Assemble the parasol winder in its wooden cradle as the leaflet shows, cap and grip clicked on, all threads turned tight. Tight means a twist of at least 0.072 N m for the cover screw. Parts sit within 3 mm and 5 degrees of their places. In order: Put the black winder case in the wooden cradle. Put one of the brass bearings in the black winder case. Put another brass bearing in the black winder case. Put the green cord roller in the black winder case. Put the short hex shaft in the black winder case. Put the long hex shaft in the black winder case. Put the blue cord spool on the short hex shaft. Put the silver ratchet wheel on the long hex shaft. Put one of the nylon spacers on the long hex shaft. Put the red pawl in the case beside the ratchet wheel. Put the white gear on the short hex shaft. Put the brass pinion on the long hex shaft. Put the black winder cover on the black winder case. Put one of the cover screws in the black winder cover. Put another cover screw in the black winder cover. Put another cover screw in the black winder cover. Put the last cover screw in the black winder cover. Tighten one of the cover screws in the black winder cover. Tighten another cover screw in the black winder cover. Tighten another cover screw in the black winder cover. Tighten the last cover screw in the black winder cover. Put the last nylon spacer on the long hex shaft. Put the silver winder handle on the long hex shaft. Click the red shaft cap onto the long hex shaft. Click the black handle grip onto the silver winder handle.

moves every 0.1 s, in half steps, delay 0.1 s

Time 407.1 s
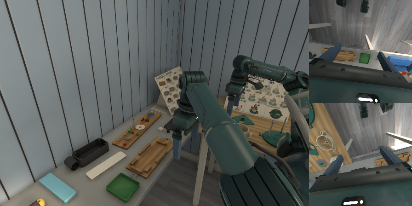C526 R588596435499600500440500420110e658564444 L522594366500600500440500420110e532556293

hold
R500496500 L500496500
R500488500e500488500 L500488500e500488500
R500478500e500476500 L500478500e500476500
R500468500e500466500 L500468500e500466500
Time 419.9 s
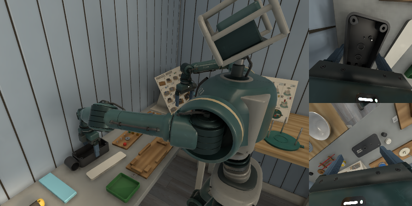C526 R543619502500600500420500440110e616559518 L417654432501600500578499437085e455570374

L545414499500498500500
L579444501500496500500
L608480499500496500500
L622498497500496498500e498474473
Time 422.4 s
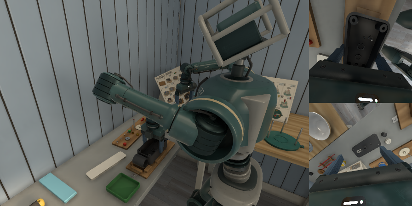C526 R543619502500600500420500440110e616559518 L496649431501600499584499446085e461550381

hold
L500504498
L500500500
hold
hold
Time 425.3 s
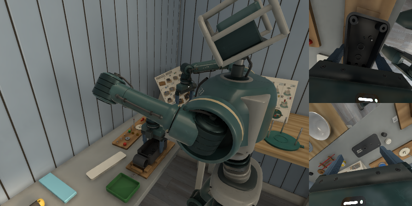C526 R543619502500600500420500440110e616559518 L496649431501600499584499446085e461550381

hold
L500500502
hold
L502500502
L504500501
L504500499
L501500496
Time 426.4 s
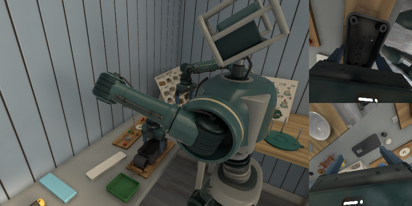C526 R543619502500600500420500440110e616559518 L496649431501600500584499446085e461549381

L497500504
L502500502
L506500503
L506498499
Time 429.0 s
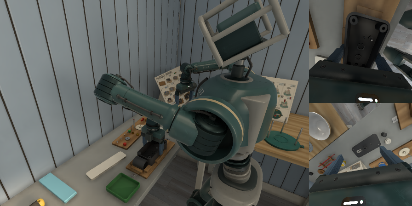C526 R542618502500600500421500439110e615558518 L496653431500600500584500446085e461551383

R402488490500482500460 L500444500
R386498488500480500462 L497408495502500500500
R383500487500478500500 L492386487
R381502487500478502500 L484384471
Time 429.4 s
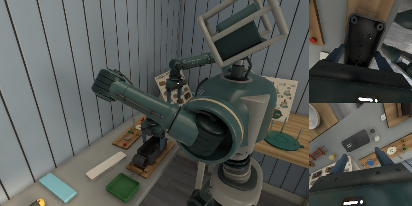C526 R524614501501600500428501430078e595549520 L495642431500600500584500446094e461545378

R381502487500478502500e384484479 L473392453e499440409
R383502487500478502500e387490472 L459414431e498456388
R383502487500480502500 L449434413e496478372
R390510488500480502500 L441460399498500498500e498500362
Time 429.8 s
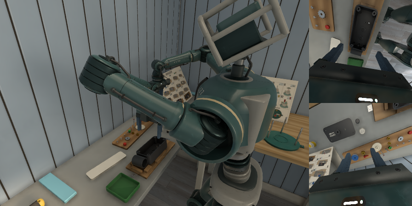C526 R498614498501600500441500420058e569546516 L490619421499600501584501446099e461532359

R402522492502482502500 L438480395e504516359
R428544494502486500500 L436494392
R454560497500492500500 L437500391e516562361
R478556500500496502500 L437502391e526580364
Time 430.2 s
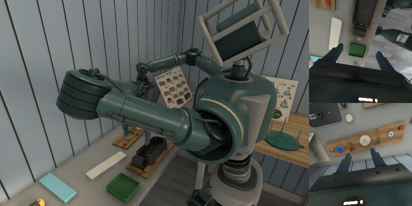C526 R478619496501600500451500413058e550550509 L476613399500600501584500446099e461535328

R491542503 L437504391e539590373
R500522502 L437504391e553582385
L437504391
L441508399
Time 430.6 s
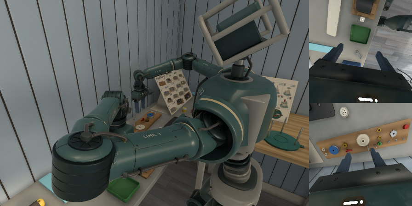C526 R475628496500600500453500412058e546555508 L463613376500600501584500446099e470553301

L451516415
L466526446
L482532473
L493524491
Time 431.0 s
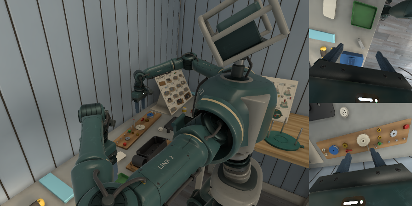C526 R475628496500600500453500412058e547555508 L453616359500600501584500446099e480565289

hold
hold
hold
R486482484500500500469
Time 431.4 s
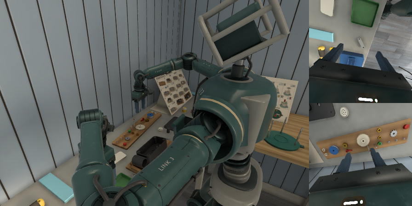C526 R475628496500600500453500412058e547555508 L452619358500600500584500446099e480566288

R470468463
R445484437
R434518420
R444556430
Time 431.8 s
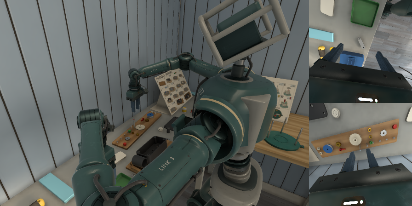C526 R467625486500600500453500412030e540554503 L452619358500600500584500446099e480566288

R466580458
R486576484
R495554495
R498526500
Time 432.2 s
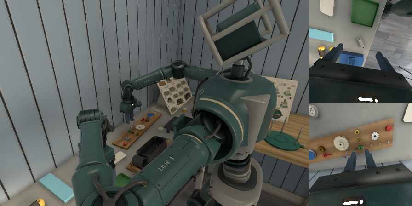C526 R460639478500600500453500412027e530563494 L452619358500600500584500446099e480566288

R500508498
hold
hold
R517516493
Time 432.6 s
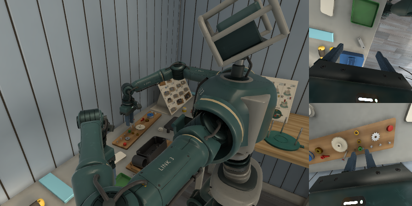C526 R460641478500600500453500412027e530565494 L452619358500600500584500446099e480566288

R531532487e512498514
R524546490
R509550495
R502550498
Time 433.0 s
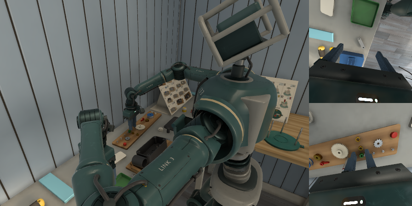C526 R464649476500600500453500412027e531566495 L452619358500600500584500446099e480566288

R500540500
R500524500
hold
R500500500
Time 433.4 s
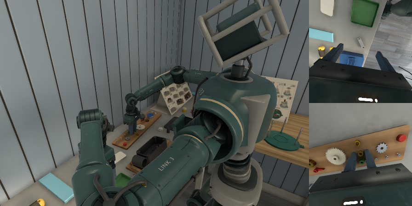C526 R464656476500600500453500412027e530571494 L452619358500600500584500446099e480566288

R500500500500500500473
hold
hold
hold
hold
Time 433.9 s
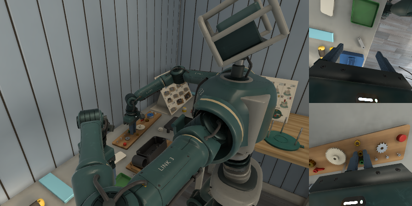C526 R464656476500600500453500412015e530571494 L452619358500600500584500446099e480566288

hold
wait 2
R500470498
R506440491
R520428463
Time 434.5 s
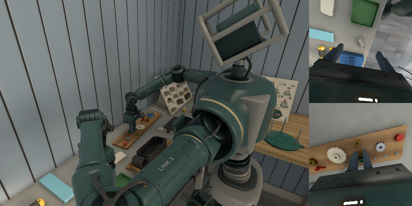C526 R464652476500600500453500412015e531570495 L452619358500600500584500446099e480566288

R536436429
R547460406
R556486393e490470484
R559500386e484474475
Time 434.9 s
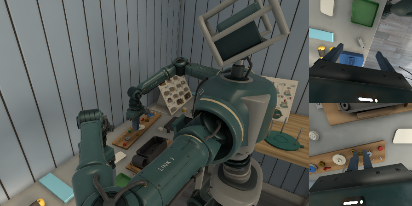C526 R473641460500600500453500412015e533560496 L452619358500600500584500446099e480566288

R559500388
R558500390
R554506391
R545528412
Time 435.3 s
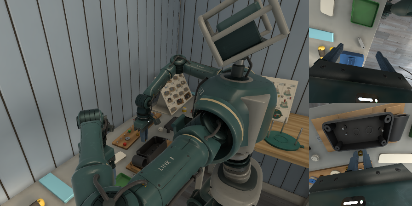C526 R485641435500600500453500412015e528555490 L452619358500600500584500446099e480566288

R532548438
R520552465
R508542485
R500524498
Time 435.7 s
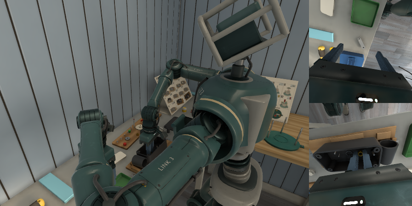C526 R491650424500600500453500412015e523559482 L452619358500600500584500446099e480566288

hold
hold
R505508497
R507510495
R507518495
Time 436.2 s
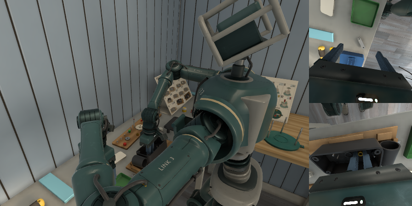C526 R491652424500600500453500412015e522561481 L452619358500600500584500446099e480566288

R505526497
R504532499
R504532499
hold
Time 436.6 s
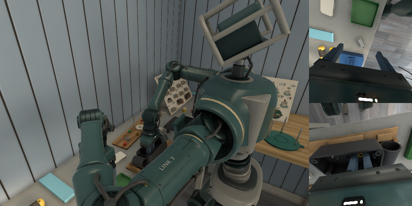C526 R491653423499600500453500412015e522562481 L452619358500600500584500446099e480566288

hold
R504520499e495504491
R504510499
R504506499
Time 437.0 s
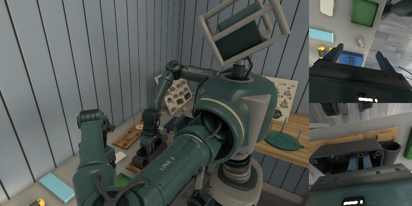C526 R491653423499600500453500412015e522561481 L452619358500600500584500446099e480566288

hold
hold
hold
hold
R504508499
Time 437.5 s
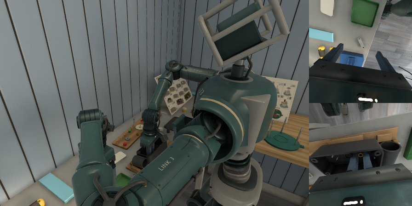C526 R491653423499600500453500412015e522561480 L452619358500600500584500446099e480566288

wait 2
R504508501
R504508503
hold
R502508502
R502508500
hold
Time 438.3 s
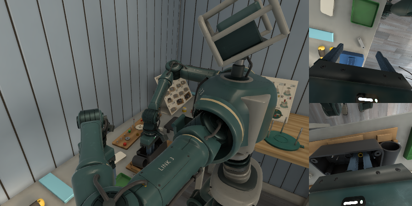C526 R491653423499600500453499412015e522561481 L452619358500600500584500446099e480566288

R504510501
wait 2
R504508501
hold
R502506500
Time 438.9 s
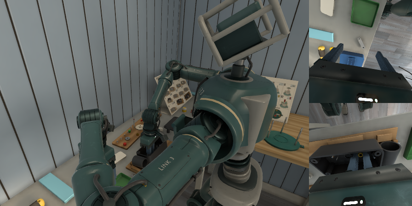C526 R491653423499600500453500412015e522561480 L452619358500600500584500446099e480566288

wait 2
R502506502
R504506503
hold
R506506501
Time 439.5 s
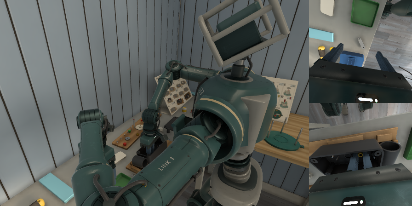C526 R491653423499600500453500412015e522561481 L452619358500600500584500446099e480566288

R506506499
R504506499
R502508498
R500508498
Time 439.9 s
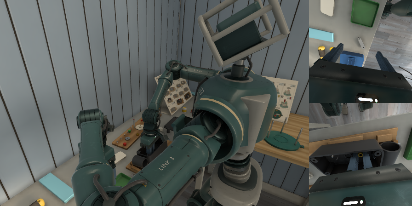C526 R491652423499600500453500412015e522561480 L452619358500600500584500446099e480566288

R498508500
R500508502
hold
R503508505
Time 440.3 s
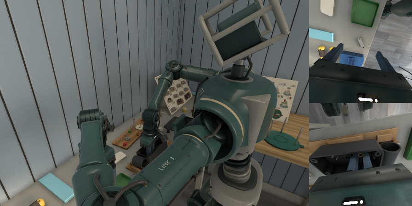C526 R491653423500600500453500412015e522561480 L452619358500600500584500446099e480566288

hold
R504508503
R502508500
hold
R502510500
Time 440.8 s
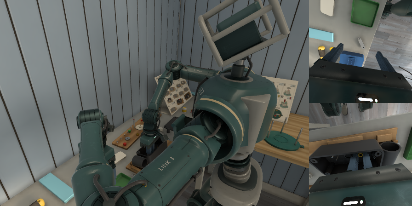C526 R491653423499600500453500412015e522561481 L452619358500600500584500446099e480566288

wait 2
R502508500
hold
R502506502
R500506502
hold
R500506500
R502506498
hold
R506506499
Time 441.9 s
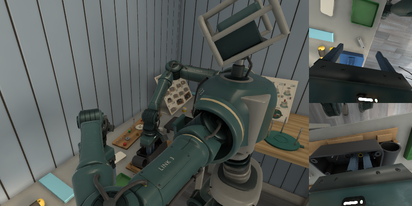C526 R491653423500600500453500412015e522561480 L452619358500600500584500446099e480566288

R506506501
R506508503
R501508506
R499508506
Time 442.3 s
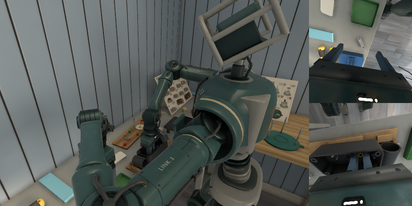C526 R491653423499600500453499412015e522561481 L452619358500600500584500446099e480566288

R497508504
R498508502
R498508498
R501508496
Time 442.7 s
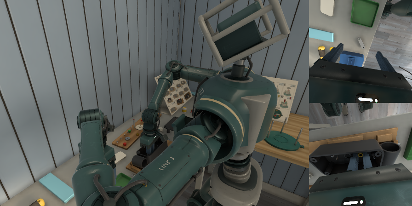C526 R491653423500600500453500412015e522561481 L452619358500600500584500446099e480566288

R503508494
R504508499
R504508503
hold
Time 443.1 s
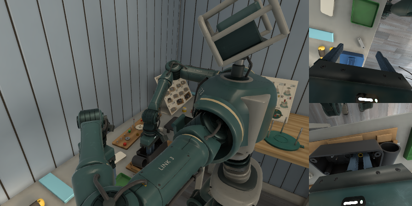C526 R491653423499600500453500412015e522561480 L452619358500600500584500446099e480566288

R504510503
hold
hold
R504480503
R503446505 L501502504500500500509
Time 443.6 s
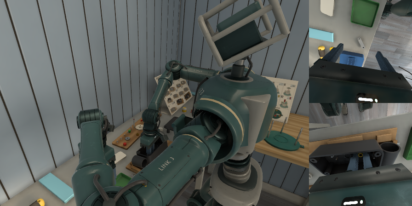C526 R491652423500600500453500412015e522561481 L452619358500600500584500446099e480566288

R499406506 L513502522500500498500
R508390515 L527506545499502496500
R526416553e548442552 L539508571497502495500
R546454591e570456578 L550512593497502495500
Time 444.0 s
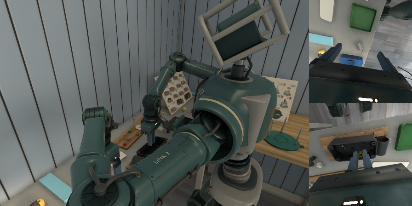C526 R493633425499600500453500412015e526551484 L456620364502600499584498445108e477563291

R557480610 L554512602497502495500
R560490615 L556512602497500493500
R561494613 L557514600497500493500
R561494613 L554514602497502493500
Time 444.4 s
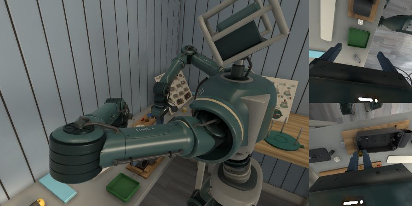C526 R505629449500600500453499412015e543545502 L468623386506600496583493445108e463552311

R560494615e618500562 L554512604497502493500
R559494613e622502550 L556512604497502493500
R556494604e619512539 L556514602499502494500
R550496593e607518527 L555514600499502494500
